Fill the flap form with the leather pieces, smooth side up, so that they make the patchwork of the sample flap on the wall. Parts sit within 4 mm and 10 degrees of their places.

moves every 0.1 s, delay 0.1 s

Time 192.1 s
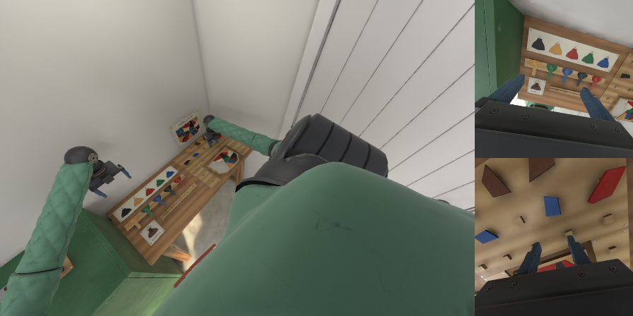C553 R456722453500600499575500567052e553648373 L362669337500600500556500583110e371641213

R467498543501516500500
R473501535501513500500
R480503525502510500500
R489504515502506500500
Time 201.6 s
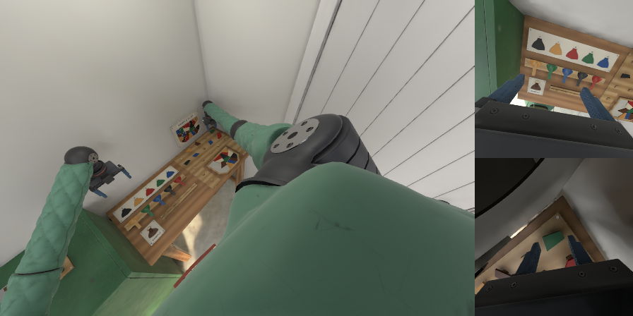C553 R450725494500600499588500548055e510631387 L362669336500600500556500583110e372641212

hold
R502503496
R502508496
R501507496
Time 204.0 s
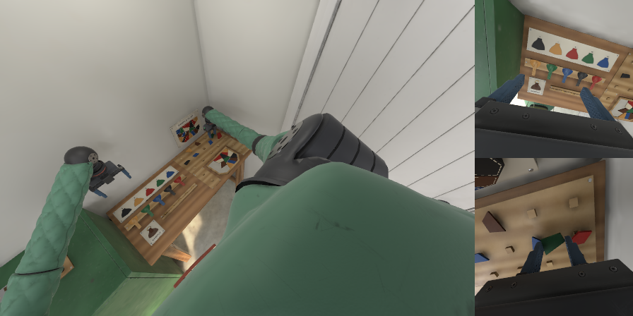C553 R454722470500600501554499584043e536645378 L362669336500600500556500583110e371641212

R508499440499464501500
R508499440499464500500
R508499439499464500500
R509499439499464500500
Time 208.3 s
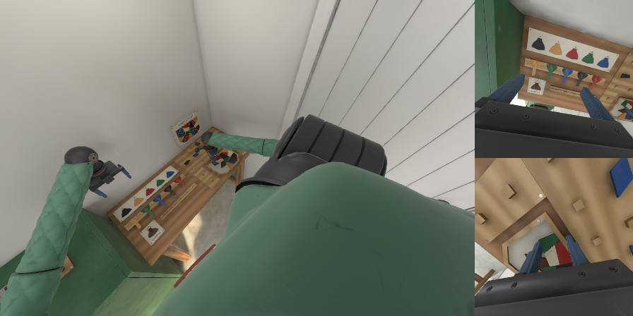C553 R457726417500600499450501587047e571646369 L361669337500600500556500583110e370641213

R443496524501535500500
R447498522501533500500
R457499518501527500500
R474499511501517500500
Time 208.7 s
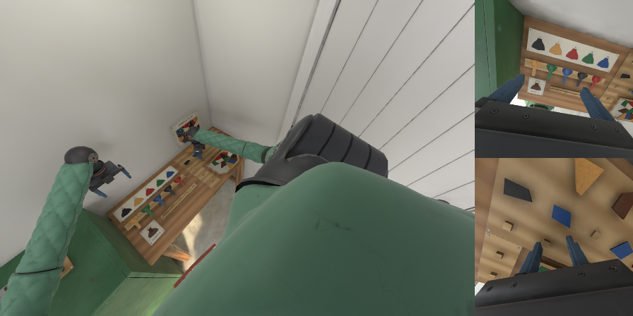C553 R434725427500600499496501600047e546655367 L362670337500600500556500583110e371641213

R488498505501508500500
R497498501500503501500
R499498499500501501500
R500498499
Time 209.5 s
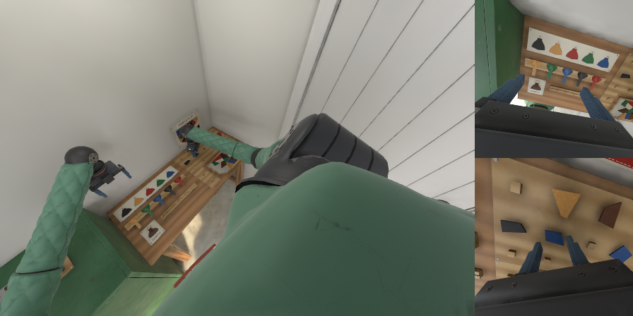C553 R427725431500600500513500599047e536656366 L362669337500600500556500583110e371641213

R500508499
R501504499
hold
hold
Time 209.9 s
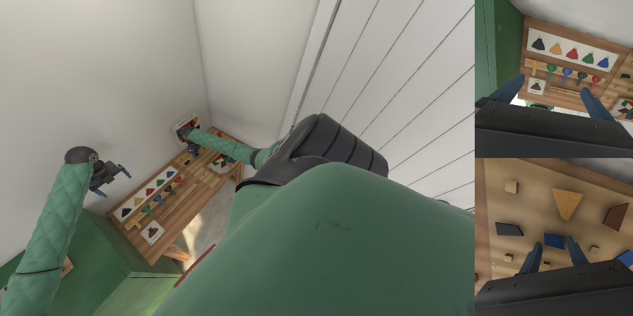C553 R427729431499600500513500599047e535656366 L362669337500600500556500583110e371641213

hold
R500498499501500500487
hold
hold
hold
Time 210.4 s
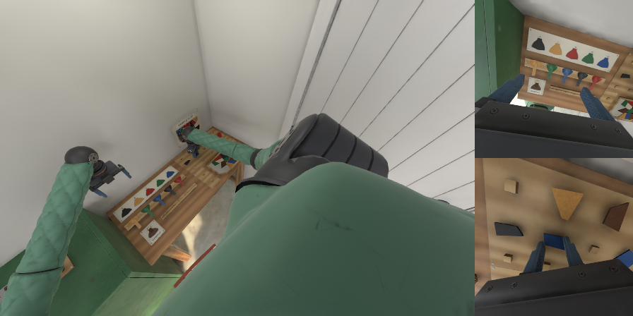C553 R427729431500600500513500599036e535657366 L362669337500600500556500583110e371641213

R501495499
R501491498
R502488498500499500500
R506487496500498500500
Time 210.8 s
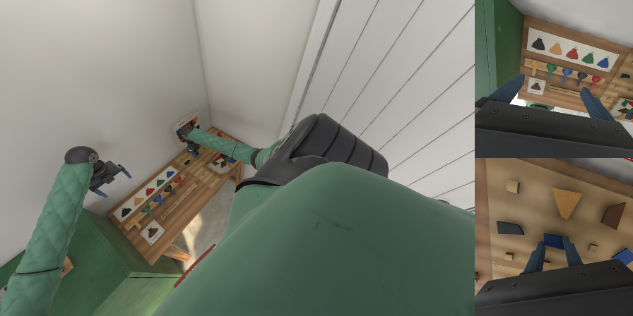C553 R427727431499600500513500599036e536656366 L362669337500600500556500583110e371641213

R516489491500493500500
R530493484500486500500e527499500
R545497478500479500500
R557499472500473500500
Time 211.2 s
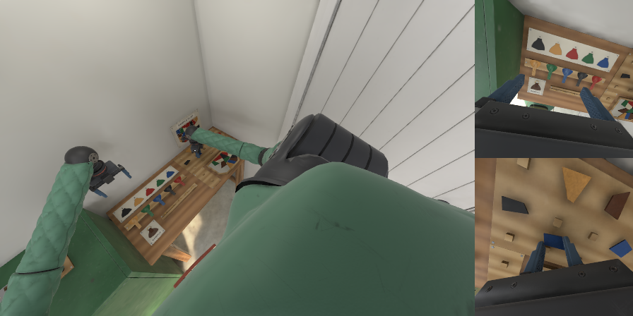C553 R436724426499600500498500600036e545655366 L362669337500600500556500583110e372641213

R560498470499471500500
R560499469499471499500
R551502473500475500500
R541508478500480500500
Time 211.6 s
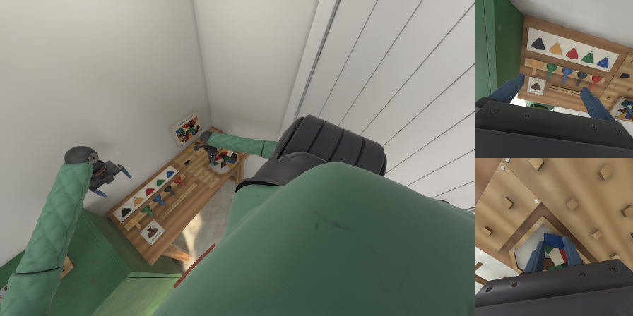C553 R460724414500600500457500590036e573648367 L362669337500600500556500583110e370641213

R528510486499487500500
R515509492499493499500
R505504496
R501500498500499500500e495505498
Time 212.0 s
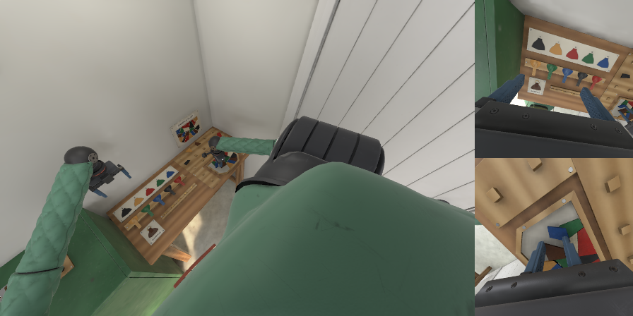C553 R470728409500600500442500582034e586641368 L361669337500600500556500583110e370641213

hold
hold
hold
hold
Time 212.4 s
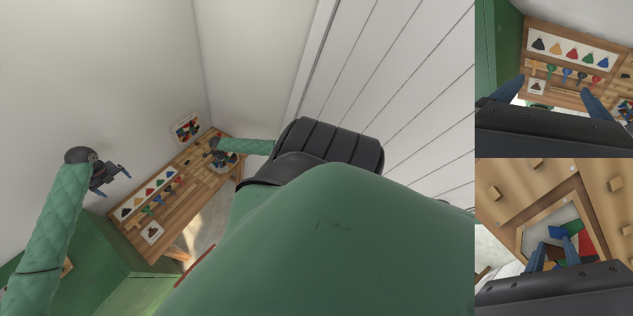C553 R471728409500600500442500581034e586641367 L361669337500600500556500583110e371641213

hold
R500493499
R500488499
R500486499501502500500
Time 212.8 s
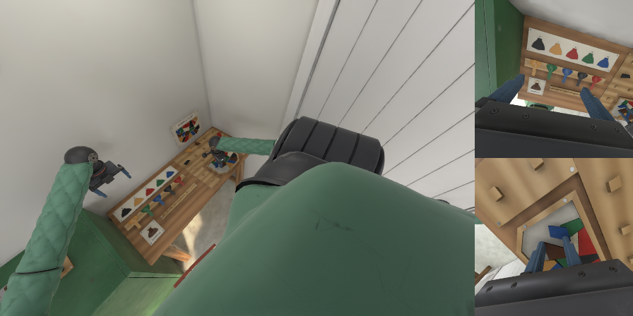C553 R470727409500600500442500581034e586641367 L361669337500600500556500583110e371641213

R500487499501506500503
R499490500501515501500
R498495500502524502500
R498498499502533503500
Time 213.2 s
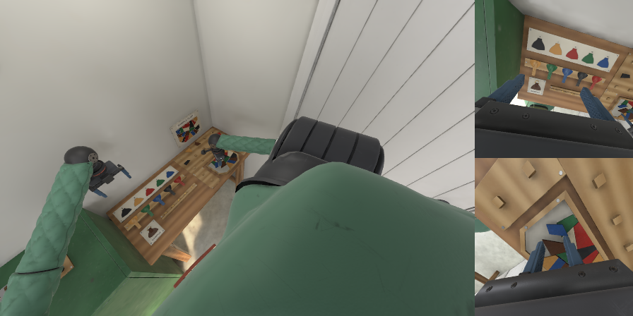C553 R470723410499600501456498590037e587641367 L361669337500600500556500583110e371641213

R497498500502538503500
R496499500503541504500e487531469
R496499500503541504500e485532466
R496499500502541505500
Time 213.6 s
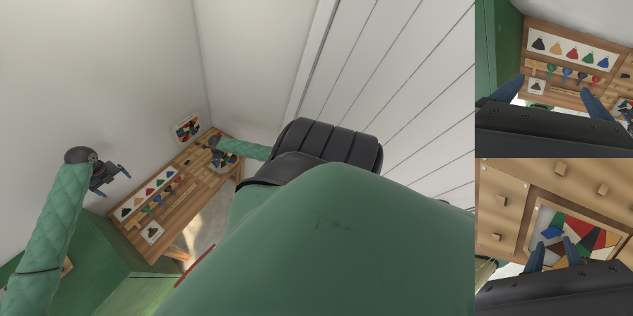C553 R468723410496600506512495599037e586651356 L361669337500600500556500583110e370641213

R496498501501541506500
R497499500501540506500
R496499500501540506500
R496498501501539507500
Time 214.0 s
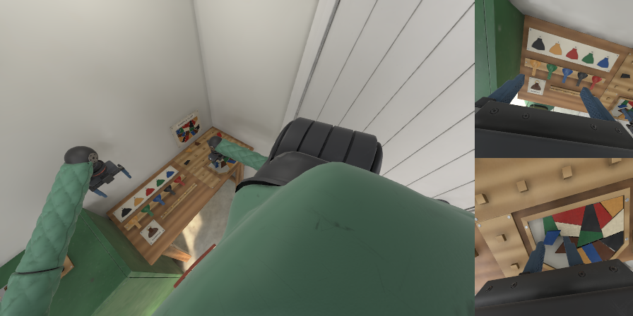C552 R467723411492599511567497574037e580663340 L361669337500600500556500583110e371641214

R496498501501536507500
R497502499500530506500
R498505499500522504500
R499505500500514503500
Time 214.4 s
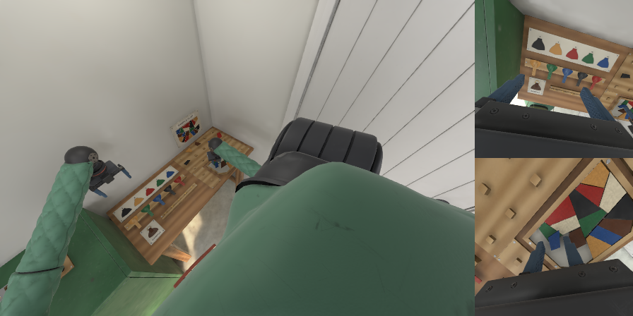C552 R465724412489598515594505533037e571673325 L362669337500600500556500583110e371641214

R500504500500507502500
hold
hold
hold
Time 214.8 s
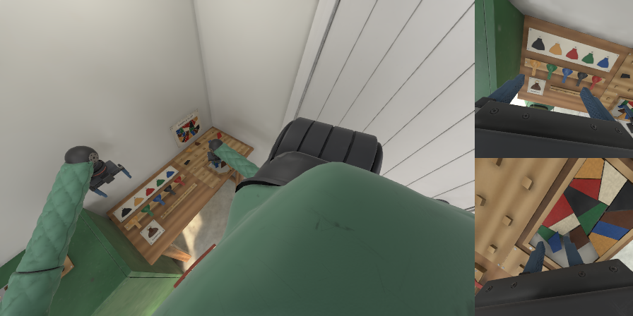C552 R465726412489598516597507524037e568675321 L362669337500600500556500583110e371641214

R500504498500500500500
R499510499499501500500
R499509499
R500505499
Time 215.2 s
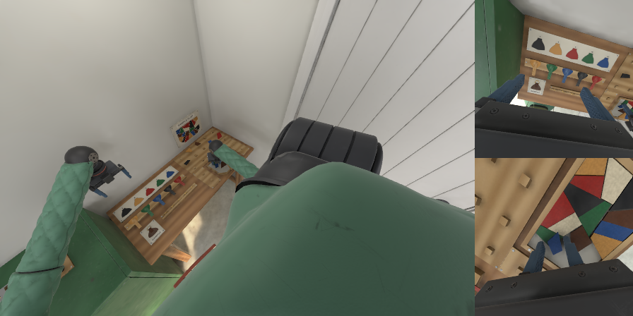C552 R465729412489598515597508523037e567675321 L362669337500600500556500583110e371641214

R501501499
hold
hold
hold
hold
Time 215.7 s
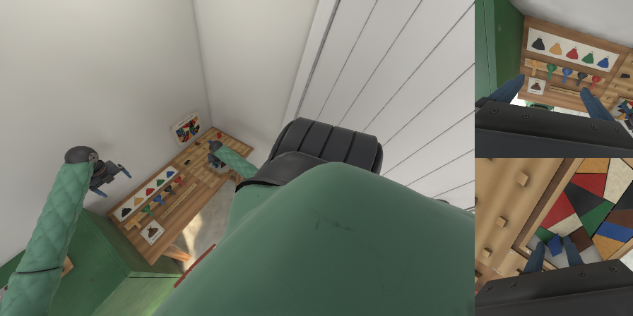C552 R465730412489598515597508523037e567676320 L362669337500600500556500583110e371641214

hold
hold
R500498499500499500493
R500497499500499500486
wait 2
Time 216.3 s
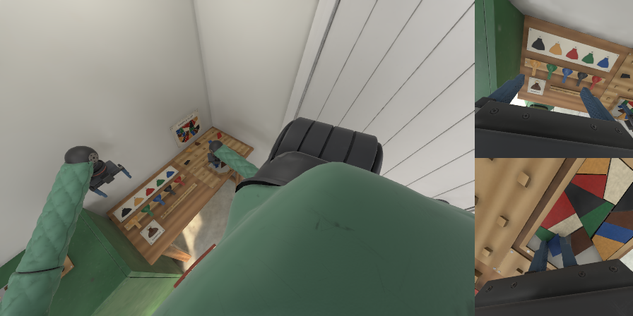C552 R465729412489598515597508524025e567675321 L362669337500600500556500583110e371641214

hold
R500497498
R500492499
R501488499499500500500
R505491498495504497500
R509498497492508495500
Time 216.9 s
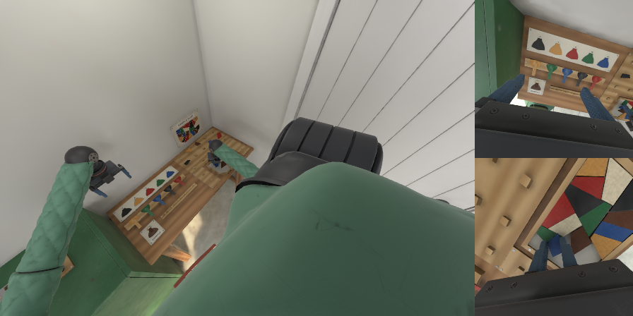C552 R465727412489598514597508524025e567675321 L362669337500600500556500583110e371641214

R510503497490509494500
R510505497490509493500
R507503497494506495500
hold
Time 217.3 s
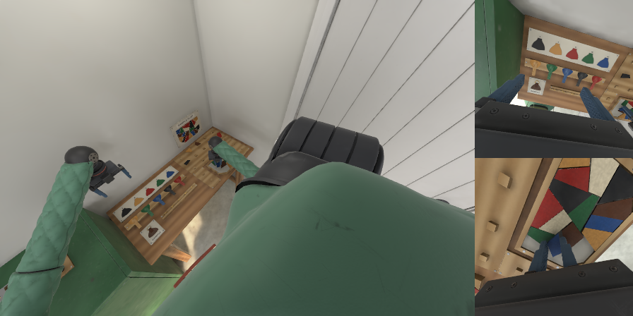C552 R469728411498600502599501511025e562676323 L362669337500600500556500583110e371641214

hold
hold
hold
hold
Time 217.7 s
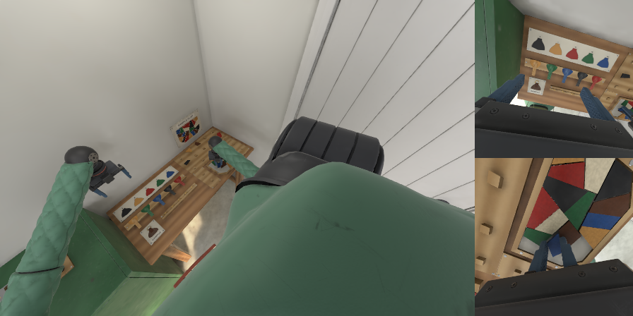C552 R470729411500600500600500509025e562676323 L362669337500600500556500583110e371641214

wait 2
R500499500
R501500501500499500500
R501501500
R500501499
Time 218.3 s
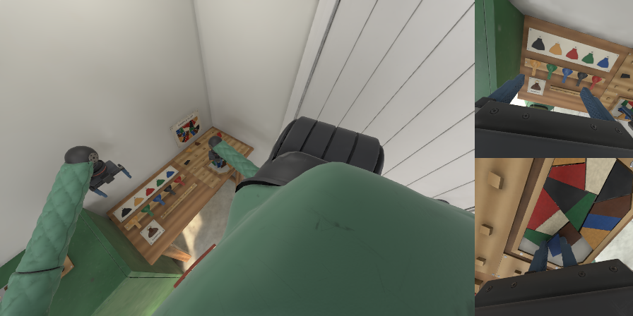C552 R470729411500600500600500509025e562676324 L362669337500600500556500583110e371641214

hold
R500499499
hold
hold
R500498499500500500504
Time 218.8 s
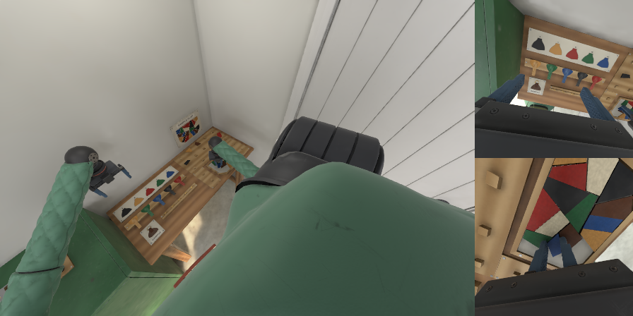C552 R470730412500600500600500510025e562676324 L362669337500600500556500583110e371641214

hold
hold
hold
R501497498
R501492498
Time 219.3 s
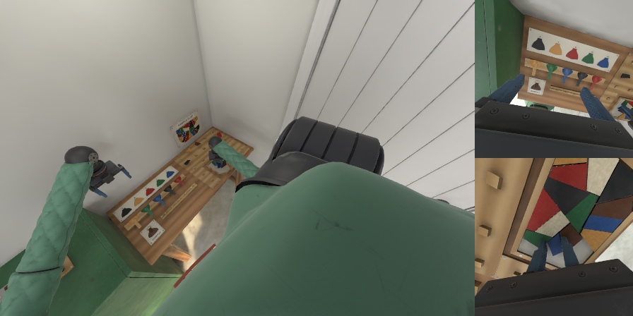C552 R470730412500600500600500510029e561676324 L362669337500600500556500583110e371641214

R500488499
R500491499
hold
hold
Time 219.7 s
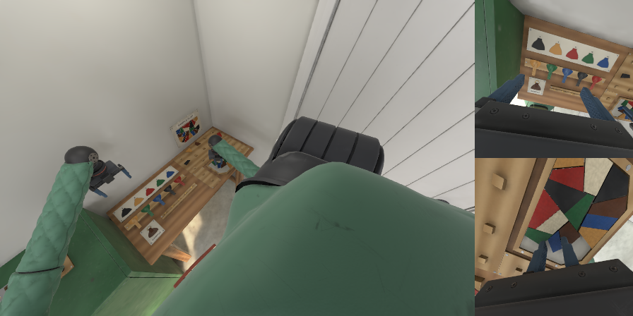C552 R470727411500600500600500510029e562676324 L362669337500600500556500583110e371641214

R500498499
R500497499
R500494499
R500490500
R500487503
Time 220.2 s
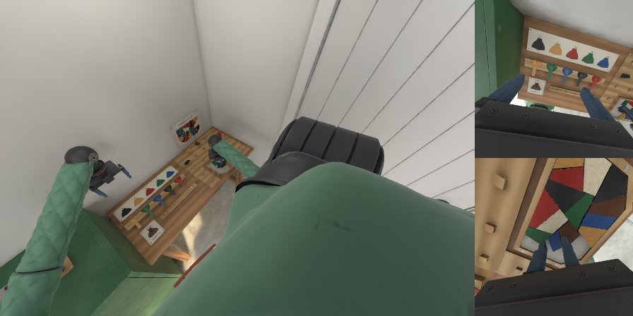C552 R470726411500600500600500510029e562676324 L362669337500600500556500583110e371641214

R500488508500499500472
R499492521
R498496535500498500500
R496497549500496500500
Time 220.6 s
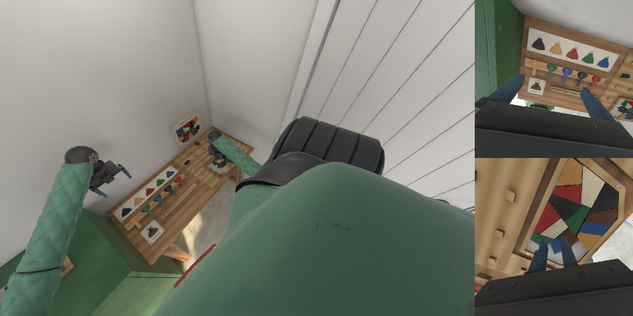C552 R469722418500600500599500511014e560674329 L362669337500600500556500583110e371641214

R496497558501496500500
R496498560501496500500
R496497561501496500500
R496496562500496500500
